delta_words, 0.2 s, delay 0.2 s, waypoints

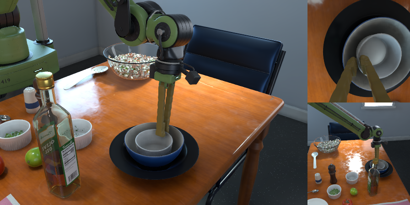R 25 448 659, -8 99 -15, -50 -17 -85, 4. Camera 523, 0 49 87, 100 0 0

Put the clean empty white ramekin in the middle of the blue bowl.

R right 0 tipaway 0 open 10
